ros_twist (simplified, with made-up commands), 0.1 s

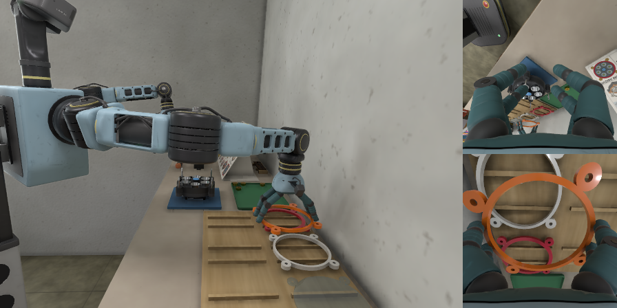R 416 -583 95, 0 -1 -100, -68 74 -1, 112, tips 19 -81 122, 19 79 123, -19 79 123, -19 -82 122. L 571 55 212, -2 -25 -97, 99 -10 0, 36, tips 18 26 130, 19 -26 131, -19 -26 131, -19 26 131. Base. Camera -219 -827 422, 80 55 -23, 58 -81 5

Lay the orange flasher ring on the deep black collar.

right_twist: {linear: {x: 0.046, y: 0.259, z: 0.060}, angular: {x: 0.06, y: -0.01, z: -0.20}}
right_gripper: {position: 0.112}
right_thumb: {thumb_x: 0.000, thumb_y: 0.000, thumb_z: 0.000}
right_index: {index_x: 0.000, index_y: 0.000, index_z: 0.000}
right_middle: {middle_x: 0.000, middle_y: 0.000, middle_z: 0.000}
right_ring: {ring_x: 0.000, ring_y: 0.000, ring_z: 0.000}
left_twist: {linear: {x: 0.000, y: 0.000, z: 0.000}, angular: {x: 0.00, y: 0.00, z: 0.00}}
left_gripper: {position: 0.036}
left_thumb: {thumb_x: 0.000, thumb_y: 0.000, thumb_z: 0.000}
left_index: {index_x: 0.000, index_y: 0.000, index_z: 0.000}
left_middle: {middle_x: 0.000, middle_y: 0.000, middle_z: 0.000}
left_ring: {ring_x: 0.000, ring_y: 0.000, ring_z: 0.000}
cmd_vel: {linear: {x: 0.000, y: 0.000}, angular: {z: 0.00}}
